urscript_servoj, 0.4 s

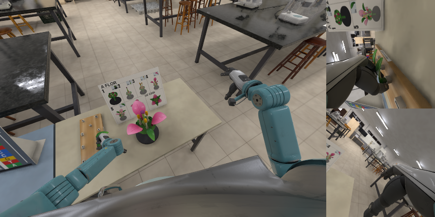R joints -7 27 20 131 20 -62 13, 442 -400 1146, 47 -9 -88, 87 -15 48, 96, tips 15 -12 123, 21 106 124, 4 106 125. L joints 24 13 -57 49 -35 -71 60, 437 317 807, -6 74 -67, -99 -13 -6, 10, tips 15 -30 124, 16 -65 126, 6 -44 74. Torso joints 489. Base. Head -13 53. Camera 95 -17 1537, 58 -13 -80, -23 -97 0
servoj([-0.1170, 0.4675, 0.3417, 2.2836, 0.3462, -1.0878, 0.2324]) # right
rq_move(0) # right
set_thumb([0.015, -0.012, 0.123]) # right
set_index([0.021, 0.106, 0.124]) # right
set_middle([0.004, 0.106, 0.125]) # right
servoj([0.4203, 0.2186, -1.0033, 0.8604, -0.6088, -1.2437, 1.0492]) # left
rq_move(229) # left
set_thumb([0.015, -0.030, 0.124]) # left
set_index([0.016, -0.065, 0.126]) # left
set_middle([0.006, -0.044, 0.074]) # left
set_torso([0.489])
set_base([0.000, 0.000, 0.0000])
set_head([-0.2283, 0.9318])

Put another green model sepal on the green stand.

rq_move(255) # left
set_thumb([0.015, -0.034, 0.124]) # left
set_index([0.016, -0.059, 0.125]) # left
set_base([0.000, 0.000, -0.0001])
